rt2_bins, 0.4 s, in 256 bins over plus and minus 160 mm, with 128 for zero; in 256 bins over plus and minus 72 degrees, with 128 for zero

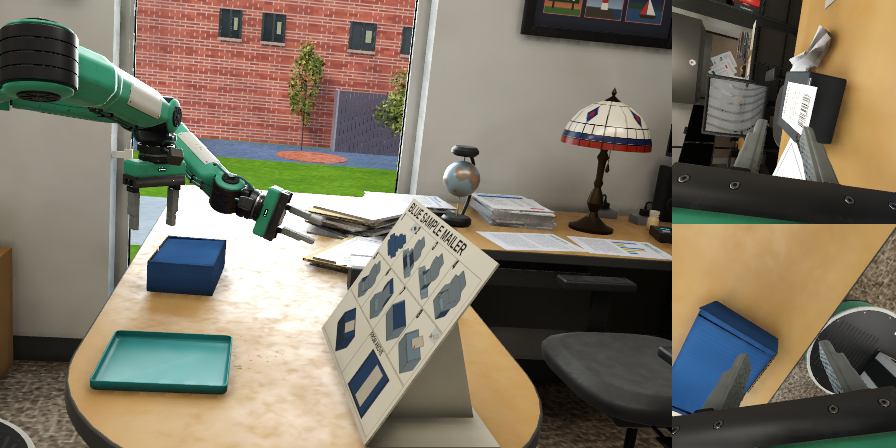R 539 -141 161, -1 0 -100, -80 -60 0, 73. L 873 -35 132, 90 -33 -28, -28 4 -96, 35. Base. Camera 629 -1559 502, 19 96 -22, 98 -17 9

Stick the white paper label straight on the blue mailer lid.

0 128 128 128 128 128 128 87 142 122 94 129 127 127 173 128 128 128
